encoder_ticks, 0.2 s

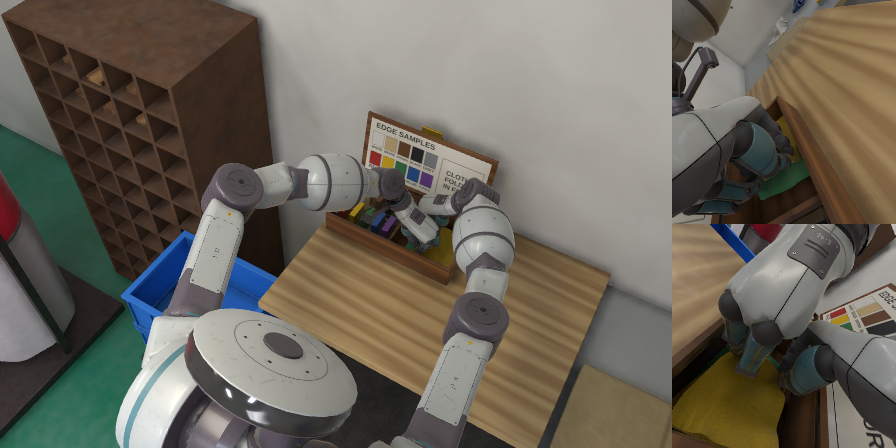R joints 101 0 -87 25 116 -56 -80, 968 103 53, 23 0 -97, 3 100 1, 0, tips 21 53 153, 29 69 153, 5 62 154. L joints 115 29 -119 66 -38 42 95, 879 102 53, 23 1 -97, 2 100 1, 0, tips 19 -46 153, 31 -61 155, 5 -62 154. Torso joints 486. Base. Camera -220 -305 1524, 54 34 -77, 52 -85 -1
3193,2044,1060,2336,3363,1414,1140,0,21,53,153,29,69,153,5,62,154,3357,2373,696,2798,1611,2521,3130,0,19,-46,153,31,-61,155,5,-62,154,486,0,0,2048

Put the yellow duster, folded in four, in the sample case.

3192,2026,1065,2310,3361,1412,1132,0,25,84,139,30,53,147,7,52,149,3355,2380,698,2797,1611,2525,3124,0,25,-77,140,28,-41,145,7,-51,149,486,0,0,2048
